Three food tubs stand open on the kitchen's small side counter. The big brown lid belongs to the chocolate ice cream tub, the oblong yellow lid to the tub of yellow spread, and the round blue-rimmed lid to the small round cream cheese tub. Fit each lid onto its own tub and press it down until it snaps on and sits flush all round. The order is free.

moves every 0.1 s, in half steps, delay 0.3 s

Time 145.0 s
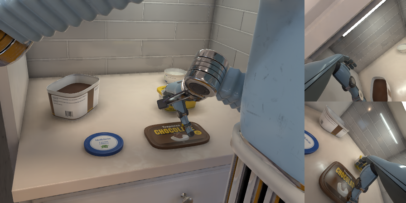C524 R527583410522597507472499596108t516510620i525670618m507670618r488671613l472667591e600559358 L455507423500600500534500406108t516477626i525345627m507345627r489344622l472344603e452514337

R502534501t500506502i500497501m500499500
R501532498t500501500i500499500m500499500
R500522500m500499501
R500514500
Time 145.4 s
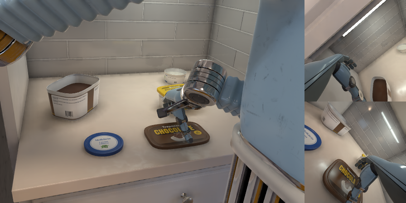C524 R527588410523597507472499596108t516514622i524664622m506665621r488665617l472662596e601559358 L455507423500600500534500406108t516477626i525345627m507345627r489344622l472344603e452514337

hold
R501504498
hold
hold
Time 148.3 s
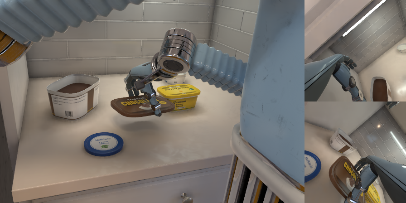C524 R500575420520597514444500583108t516523626i525654626m506654627r489646623l473649607e588550382 L455507423500600500534500406108t516477626i525345627m507345627r489344622l472344603e452514337

R410454537500464503500e456430555
R414458535500464503500e460424553
R415466534500464503500e460424543
R411476536499470504500e447416528
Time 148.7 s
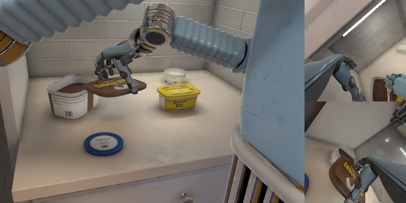C524 R480565428516597519424499565108t516523626i525654626m506654627r489646623l473649607e579536397 L455507423500600500534500406108t516477626i525345627m507345627r489344622l472344603e452514337

R405486536499476504500e432406511
R416496532500480503500e429414492
R437502528500484503500t499503501i499488503m500495501e438436476
R467500518e463464480
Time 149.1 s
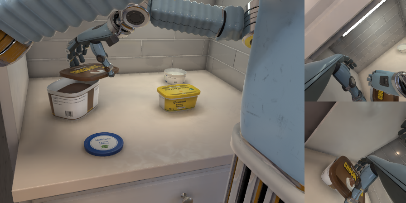C524 R464559435511597522412500547108t516523626i525654626m506654627r489646623l473649607e568518406 L455507423500600500534500406108t516477626i525345627m507345627r489344622l472344603e452514337

hold
R500500500502500504500
hold
hold
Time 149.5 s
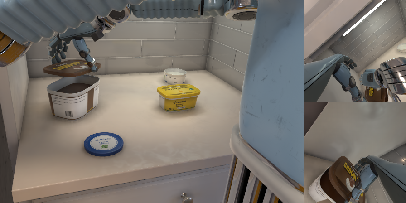C524 R449559441508597523407499536108t516522626i525652626m506653627r489646623l473649607e554503403 L455507423500600500534500406108t516477626i525345627m507345627r489344622l472344603e452514337

R505518496512504504500
R510534493521506508500e516526505
R509538492516504509500e515516504
R505532496508500509500e509512502
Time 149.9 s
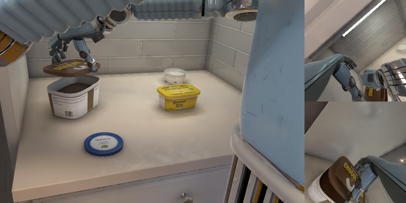C524 R449559441507597525407497537108t516521626i525652626m506653627r489646623l473649607e555504403 L455507423500600500534500406108t516477626i525345627m507345627r489344622l472344603e452514337

R504526498e504508498
R503520500e498502496
R500512500e495498494
R498510499e495496494
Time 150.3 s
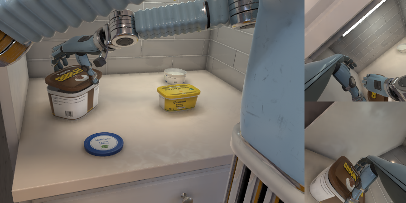C524 R450567440501594535408487538108t516521626i525652626m506653627r489646623l473649607e557508403 L455507423500600500534500406108t516477626i525345627m507345627r489344622l472344603e452514337

R497506500e492494494
R496502502e489490494
R493502502498500499500e484488488
R493502502498500496500e478488483
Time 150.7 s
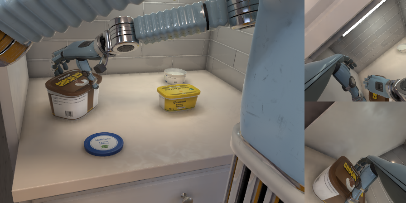C524 R450570440501594535408487538108t516521626i525652626m506653627r489646623l473649607e556508402 L455507423500600500534500406108t516477626i525345627m507345627r489344622l472344603e452514337

R493504502496500492500
R496508502497500490500
R497508500499500492500
R497506500498500493500
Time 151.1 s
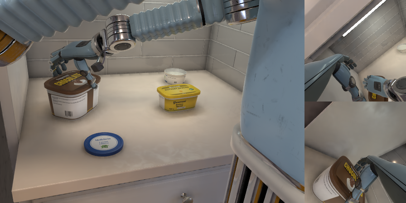C524 R449570441503594534408489538108t515521626i525652626m506653627r489646623l473649607e553505400 L455507423500600500534500406108t516477626i525345627m507345627r489344622l472344603e452514337

R500504500
Rt502505501i499488504m500497501
hold
hold
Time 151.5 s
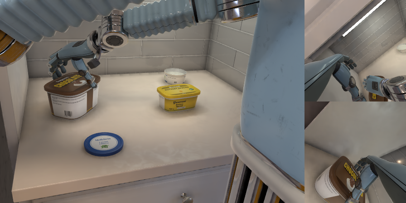C524 R449571441510594531408497538108t515521626i525652626m506653627r489646623l473649607e548504394 L455507423500600500534500406108t516477626i525345627m507345627r489344622l472344603e452514337

R500504500
R500500500
R500500500
hold
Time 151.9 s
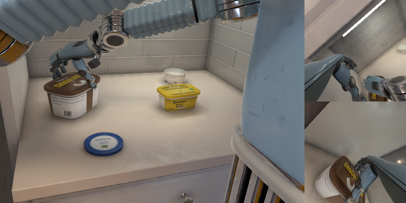C524 R449571441510594531408497538108t516523626i525653626m506653627r489646623l473649607e548504394 L455507423500600500534500406108t516477626i525345627m507345627r489344622l472344603e452514337

hold
hold
R500500500
hold
hold
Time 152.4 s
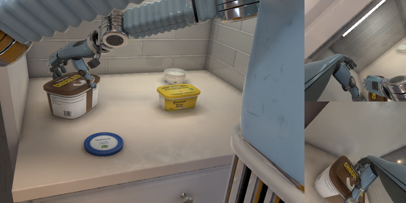C524 R449571441510594531408497538108t517523626i525653626m506653627r489646623l473649607e548504394 L455507423500600500534500406108t516477626i525345627m507345627r489344622l472344603e452514337

hold
Rt499502501i500491503
Rt500501500i500497501m500499500
Rt500499500i500501500m500501500r500501500l500501500
Rt500497500i500504500m500504500r500504500l499506498
Rt500495497i500505499m500505498r500506500l500505498
Rt500491494i500509496m500509496r500514496l501507495
Rt500488492i500507496m500508495r500513496l500507493
Ri500503498m500503498
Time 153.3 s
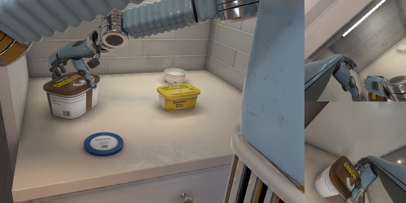C524 R449571441510594531408497538108t516522627i525656626m506655627r489648623l472651606e548504394 L455507423500600500534500406108t516477626i525345627m507345627r489344622l472344603e452514337

Rt499485494i500499500l499504496
Rt498484495i500497501
Rt499490497i500497502
Rt499495497
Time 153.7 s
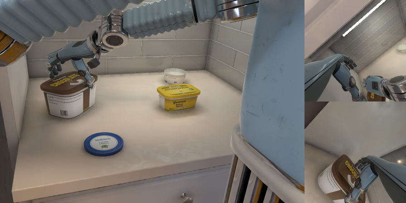C524 R449571441510595531408497538108t518531625i525665622m506664622r489662619l473658601e548504394 L455507423500600500534500406108t516477626i525345627m507345627r489344622l472344603e452514337

hold
R503500500
Ri500498502
R503496500
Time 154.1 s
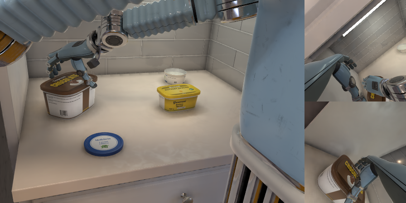C524 R448571441510595531408497538108t517517623i525663623m506663623r489663619l472659599e548504394 L455507423500600500534500406108t516477626i525345627m507345627r489344622l472344603e452514337

R503490500i499497502
R502480501
R504474498
R525478494492498504500i500498500
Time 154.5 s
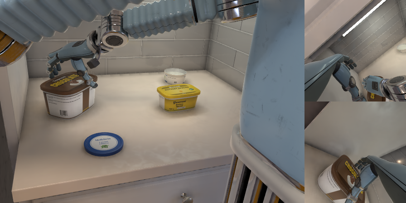C524 R448571441510595531408497538108t516516623i525663624m506663623r489663619l472660599e548504394 L455507423500600500534500406108t516477626i525345627m507345627r489344622l472344603e452514337

R545488486482494507500i501501499
R558498486478492509500
R558504483478492509500i500502499
R557508480480494507500
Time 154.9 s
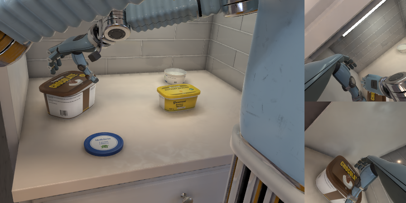C524 R450567440509595529407497538108t516516623i524660625m506663623r489663619l472660599e553502402 L455507423500600500534500406108t516477626i525345627m507345627r489344622l472344603e452514337

R553514482480494507500e567508538
R533520490486496505500
R514524495
R505526496
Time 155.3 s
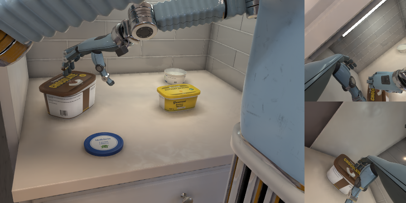C524 R462567436501599516406496534108t516516623i525662624m506663623r489663619l472660599e571504416 L455507423500600500534500406108t516477626i525345627m507345627r489344622l472344603e452514337

R507530498m501499501
R507540498498500496500
R508546499i501497502m501497503
R510552497m502495504
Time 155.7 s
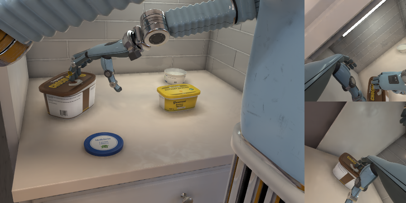C524 R466570434498599510405495532108t516516623i524663623m506663622r489663619l472660599e576506418 L455507423500600500534500406108t516477626i525345627m507345627r489344622l472344603e452514337

R510554497i501493504m502493506
Ri501492504m502491506
R507548498i501490505m502489508
Ri501489505m502488508
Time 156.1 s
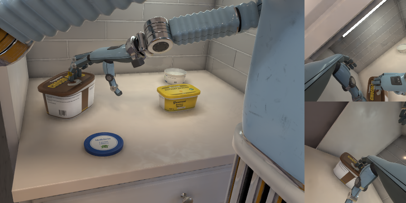C524 R467572434492599512406488532108t516516623i524667621m506668619r489663619l472660599e578511417 L456507423500600500534500406108t516477626i525345627m507345627r489344622l472344603e452514337

Ri501488506m502487509
Ri501488506m502485509
Ri501487507m502484510
R508550499i501486507m502483510
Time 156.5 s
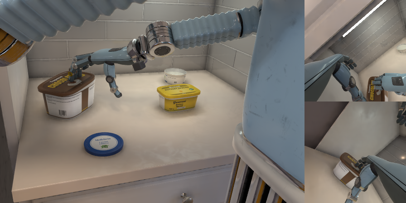C524 R467573434489599512406486532108t516516623i525667621m506668619r489663619l472660599e579513416 L456507423500600500534500406108t516477626i525345627m507345627r489344622l472344603e452514337

Ri501486507m503482510
Ri501486507m503482511
Ri501485507m503480511
Rm503479511
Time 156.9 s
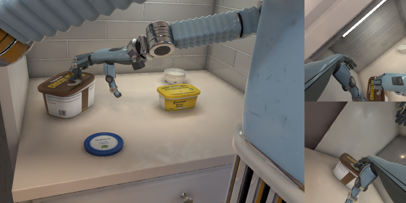C524 R466573434488599511407486533108t516516623i525666622m506667620r489663619l472660599e579514416 L456507423500600500534500406108t516477626i525345627m507345627r489344622l472344603e452514337

Rm503478510
Ri500485506m503477510
Rm503476510
Rm503475511
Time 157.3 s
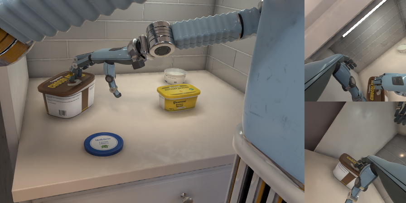C524 R466573434487599509407485535108t516516623i525664623m506668621r489663619l472660599e580514416 L456507423500600500534500406108t516477626i525345627m507345627r489344622l472344603e452514337

Rm503474511
R510556500i500485507m503473511
hold
R512556501m503472511
Rm503471511
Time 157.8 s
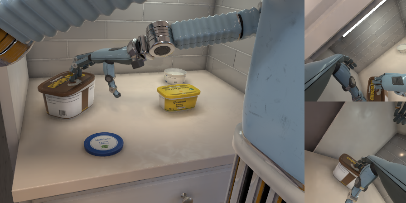C524 R466572434487599508408485536108t516516623i525663623m506667621r489663619l472660599e580514416 L456507423500600500534500406108t516477626i525345627m507345627r489344622l472344603e452514337

Rm503470511
Rm503469511
Rm503469511
Rm503468510
Rm503468510
R510550503i499487505m503467510
R506532505
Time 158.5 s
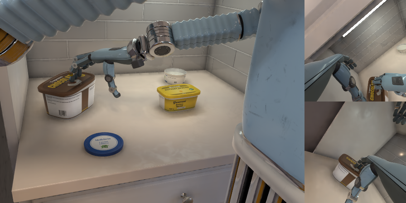C524 R466572433486599507408485536108t516516623i525661624m506666622r489663619l472660599e580515416 L456507423500600500534500406108t516477626i525345627m507345627r489344622l472344603e452514337

R504516505m503467510
R505508504
R508506503i500497501m501477505 L499500502
R512512501i500507497m500483503
R512516504i500511495m500490502 L502500504
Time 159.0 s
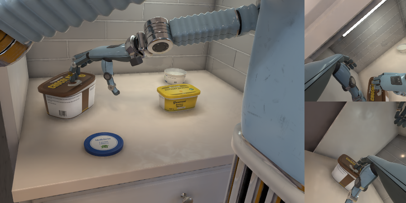C524 R465570434490599511407487533108t516516623i525654627m508656626r489663619l472660599e578512417 L455507423500600500534500406108t516477626i525345627m507345627r489344622l472344603e452514337

R511518506496502489500i500510496m499495502
R510520507m499500501
R508522509497504490500i500503499m499503501
R507522510m498506500
